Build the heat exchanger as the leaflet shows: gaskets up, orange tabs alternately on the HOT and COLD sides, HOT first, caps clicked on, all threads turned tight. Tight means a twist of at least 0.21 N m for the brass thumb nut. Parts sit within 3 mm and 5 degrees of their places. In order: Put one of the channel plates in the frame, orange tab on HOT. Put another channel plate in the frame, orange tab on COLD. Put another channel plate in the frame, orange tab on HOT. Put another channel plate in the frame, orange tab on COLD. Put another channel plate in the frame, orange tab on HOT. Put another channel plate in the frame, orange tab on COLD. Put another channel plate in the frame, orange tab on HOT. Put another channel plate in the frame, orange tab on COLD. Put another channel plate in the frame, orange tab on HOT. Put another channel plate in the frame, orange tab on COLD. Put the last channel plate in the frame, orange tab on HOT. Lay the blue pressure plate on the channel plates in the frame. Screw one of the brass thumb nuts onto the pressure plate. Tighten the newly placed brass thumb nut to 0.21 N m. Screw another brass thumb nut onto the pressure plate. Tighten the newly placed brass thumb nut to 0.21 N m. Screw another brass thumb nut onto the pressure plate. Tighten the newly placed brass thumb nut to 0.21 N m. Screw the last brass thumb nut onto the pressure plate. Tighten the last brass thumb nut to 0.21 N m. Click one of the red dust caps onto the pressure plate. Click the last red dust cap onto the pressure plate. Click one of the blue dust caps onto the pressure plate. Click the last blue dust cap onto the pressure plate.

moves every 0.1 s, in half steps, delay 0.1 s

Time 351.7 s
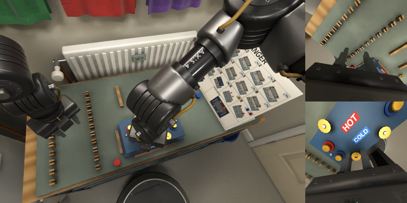C561 R511638282500600500598500481027e547531313 L448626290500600500559500581046e411518258

R500500500500508500500
R500500500500546500500
R500500500500590500500
R500500500500618500500
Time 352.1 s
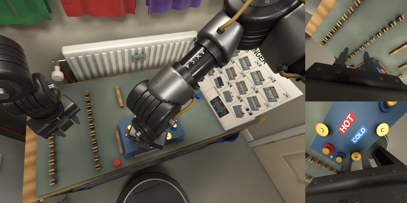C561 R511638282500600500593500463027e548531313 L448626290500600500559500581046e411518258

R500500500500624500500
R500500500500624500500
R500500500500624500500
R499500502500626500500e509520505
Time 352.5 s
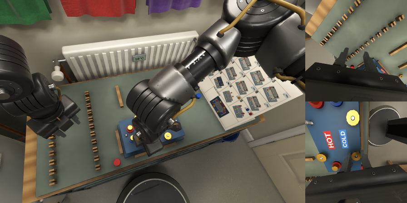C561 R511638282500600500536500407027e550536315 L448626290500600500559500581046e411518258

R499500502500626500500
R499500502500624500500
R499500502500624500500
R499500502500626500500
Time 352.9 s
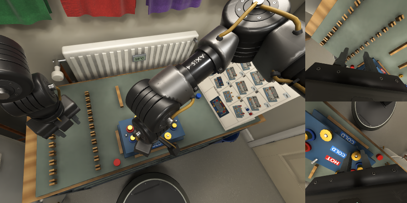C561 R511638282500600500456500410027e552541316 L448626289500600500559500581046e411518258

R499500502500626500500e502504501
R499500502500626500500e496494498
R498500504500624500500
R498500504500624500500e504504502
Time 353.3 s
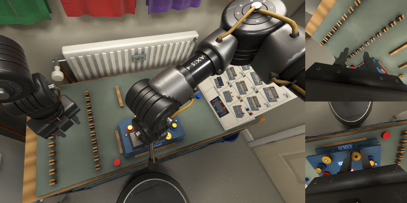C561 R511638281500600500404500473027e553543316 L448626289500600500559500581046e411518258

R501500503500624500500e496494498
R501500503500624500500
R501500503500624500500e500500500
R501500503500624500500e495494497
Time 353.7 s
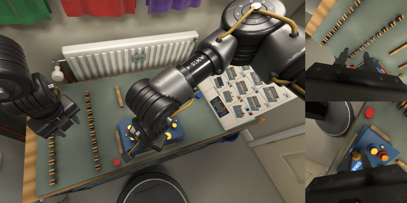C561 R511638281500600500415500553027e553543316 L447626289500600500559500581046e411518258

R501500503501624498500
R501500503501626498500e504506502
R501500503500626500500e498498499
R502500501500624500500e496494498
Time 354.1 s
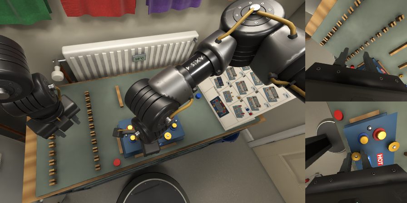C561 R511638282500600500482500598027e553544316 L448626289500600500559500581046e411518258

R502500501500616500500
R502500501500578500500
R502500501500536500500
hold
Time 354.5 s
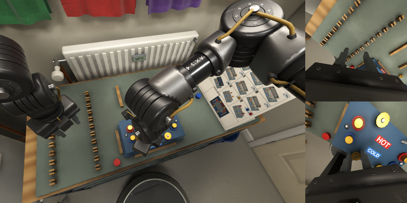C561 R511638282500600500545500589027e554544316 L447626290500600500559500581046e411518259

hold
hold
R502500501500498500510
hold
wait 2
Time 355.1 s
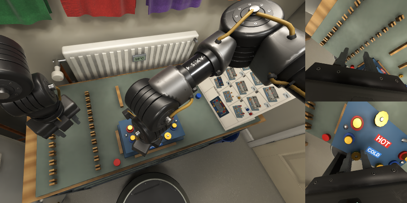C561 R511638282500600500546500589027e554545316 L447626290500600500559500581046e411518258

hold
hold
R498500499500476500500
R500500500500432500500e494482499
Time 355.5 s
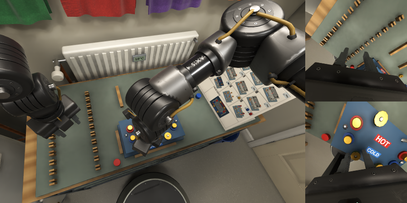C561 R511638282500600500546500589037e554545316 L448626290500600500559500581046e411518259

R500500500500394500500
R501500498500378500500
R501498498500376500500e488476494
R503500499500376500500
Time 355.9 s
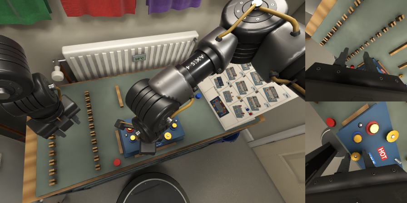C561 R511638282500600500489500599037e552541316 L448626290500600500559500581046e411518258

R500498500500376500500
R500500500500376500500e488476494
R500500500500378500500
R500500500500378500500
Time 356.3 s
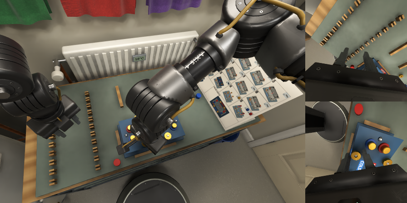C561 R511638282500600500419500559037e550537315 L448626290500600500559500581046e411518259

R500498500500376500500e487474491
R500498500500376500500
R500500500500376500500e496488498
R500500500500376500500
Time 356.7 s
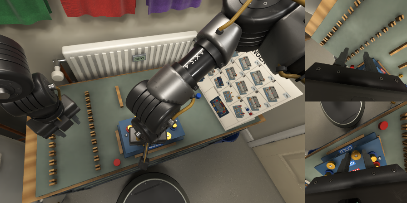C561 R511638282500600500402500481037e548532313 L448626290500600500559500581046e411518258

R500500500500376500500
R500500500500376500500e500502500
R501500498499376502500
R501500498499376502500e504504502
